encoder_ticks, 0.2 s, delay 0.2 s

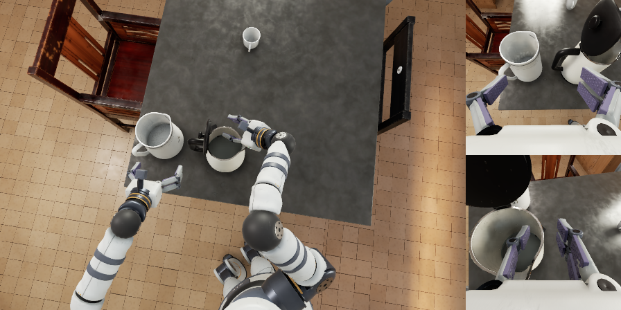R joints 156 -15 -44 109 -78 63 -120, 524 -293 963, 70 28 -66, 46 -88 10, 50. L joints 131 24 84 87 99 53 22, 536 -29 1028, 48 -51 -71, -71 -70 3, 120. Torso joints 409. Camera 310 -145 1878, 14 -10 -98, -59 -81 0
3827,1879,1546,3293,1156,2766,682,50,3543,2324,3003,3038,3172,2649,2297,120,409

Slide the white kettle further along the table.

3774,1900,1568,3300,1220,2753,610,50,3543,2325,3003,3038,3172,2649,2297,120,409
